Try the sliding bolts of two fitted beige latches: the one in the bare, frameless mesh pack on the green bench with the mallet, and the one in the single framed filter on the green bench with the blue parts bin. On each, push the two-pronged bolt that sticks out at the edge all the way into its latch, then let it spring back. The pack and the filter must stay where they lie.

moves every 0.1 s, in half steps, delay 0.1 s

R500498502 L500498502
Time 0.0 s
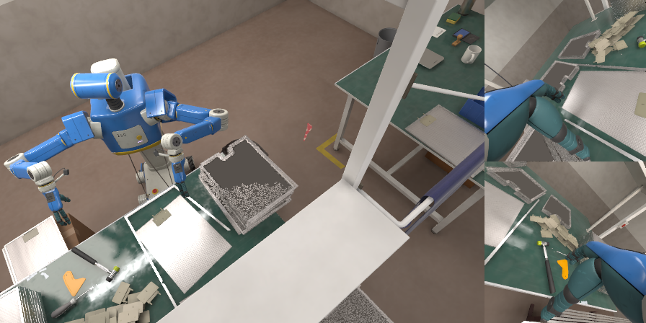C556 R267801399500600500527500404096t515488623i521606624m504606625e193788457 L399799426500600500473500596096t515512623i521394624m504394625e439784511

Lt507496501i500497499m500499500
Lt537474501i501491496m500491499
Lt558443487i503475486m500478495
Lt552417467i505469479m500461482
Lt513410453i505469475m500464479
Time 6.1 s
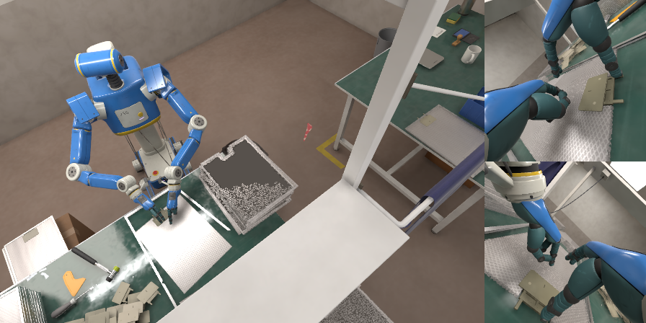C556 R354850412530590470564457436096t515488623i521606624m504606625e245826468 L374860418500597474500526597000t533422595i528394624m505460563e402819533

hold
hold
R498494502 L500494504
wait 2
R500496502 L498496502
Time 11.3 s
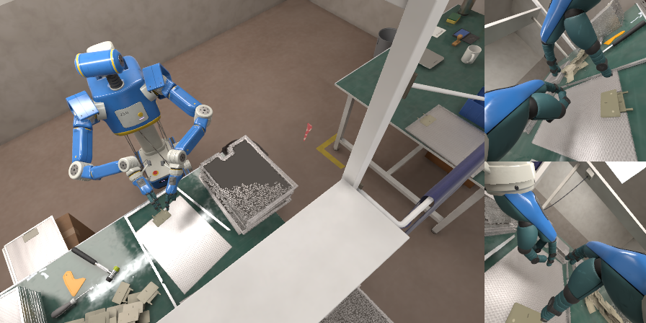C556 R362819421522591465548458423096t515488623i521606624m504606625e260809461 L381829428496597474516526595000t533422595i529390622m505460563e416803542

R542448545500514500500e547414488 L539448558500510500500
R528464533500510500500e538436495 L527466543500508500500
R512484517e520470500 L513486523
R503494506
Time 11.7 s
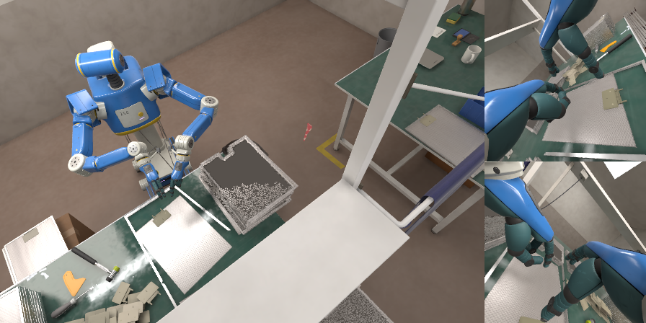C556 R369810429519591463541458419096t515488623i521606624m504606625e268796460 L389820439494596474523527594000t533422595i529390622m505460563e422799550

hold
hold
hold
hold
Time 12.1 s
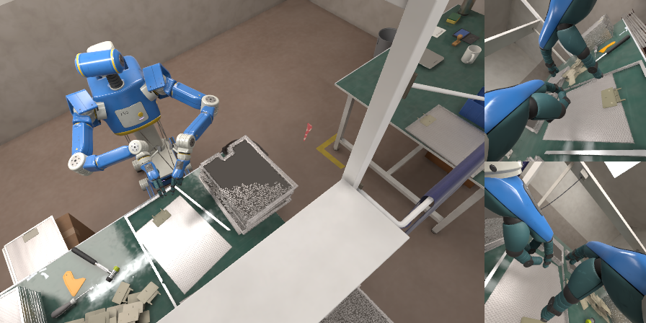C556 R370810429519591463541458419096t515488623i521606624m504606625e268796460 L389820439494596474523526594000t533422595i529390622m505460563e422799550

hold
R496498500 L496498500
hold
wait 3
B495504503
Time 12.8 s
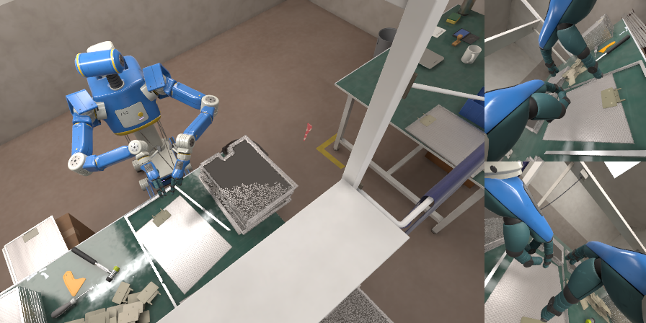C556 R369810429519591463541458419096t515488623i521606624m504606625e268796460 L389820439494596474523526594000t533422595i529390622m505460563e422799550

B485511508
B473519514
B464525519
B455531524
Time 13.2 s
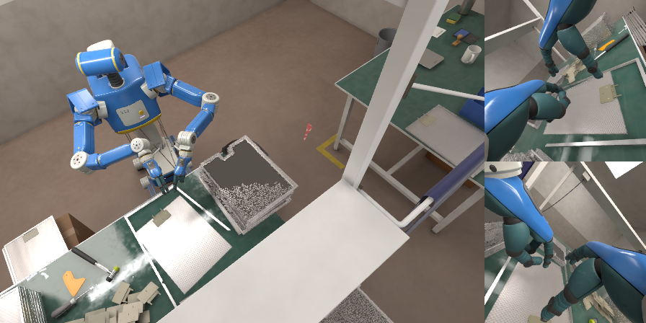C556 R374811439520591464543459420096t515488623i521606624m504606625e274796471 L393821449495597475520526595000t533422595i529390622m505460563e425799567

B450534526
B447536528
L498496502 B447536528
B449534527
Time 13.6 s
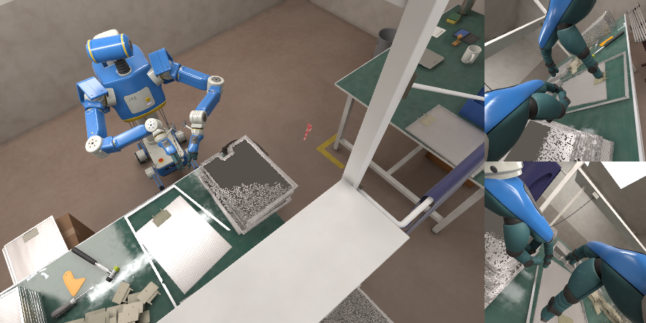C556 R390810473523591465550458424096t515488623i521606624m504606625e287796496 L408820484497596474512526596000t533422595i529390622m505460563e429799604

B454531525
B461527522
B469522517
B479514511
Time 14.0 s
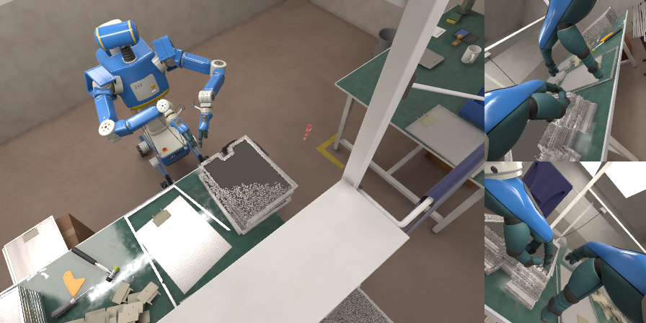C556 R400810502525591467555458427096t515488623i521606624m504606625e295796516 L417820515499596473506527596000t533422595i529390622m505460563e430799632

B491506505
L495500493502500500500 B499504502
B501508500
R500500498500500500500 B500516500
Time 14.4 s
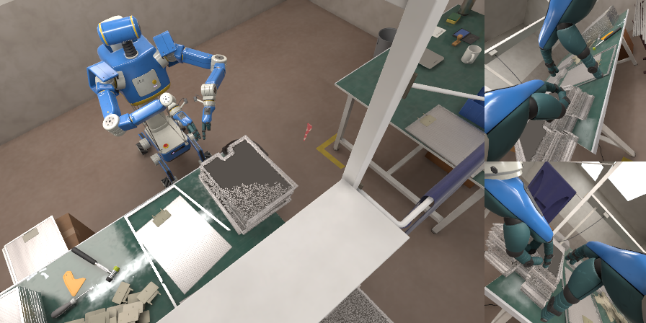C556 R402810508526591467556458428096t515488623i521606624m504606625e297796519 L419820521499597474504526596000t533422595i529390622m505460563e431799637

B500524500
B500531500
B500537500
B500543500
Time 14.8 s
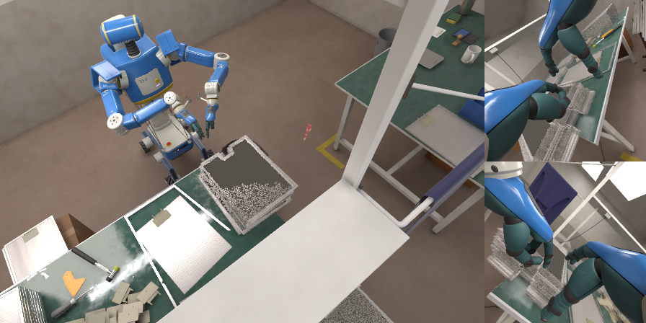C556 R410810514526591467556458428096t515488623i521606624m504606625e307796527 L427820527499597474504526597000t533422595i529390622m505460563e441799645

B500547500
B500552500
B500558501
L500496504 B500562501
